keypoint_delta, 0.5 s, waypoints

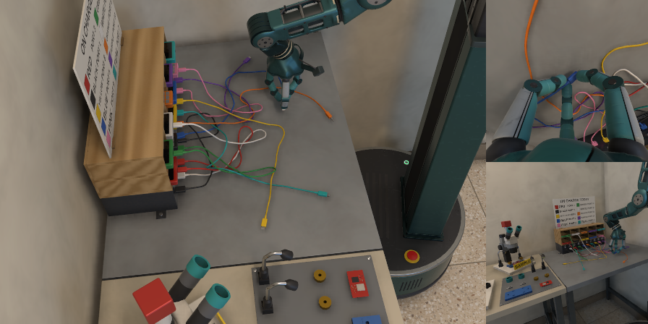R 44 1023 1028, -6 99 -8, -85 -9 -52, 14, tips 0 -10 153, 23 13 152, -8 4 152. Base. Camera 1058, -5 78 62, 100 6 0

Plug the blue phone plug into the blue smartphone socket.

R500498500489499492512502506t500505498i500500500m509495494
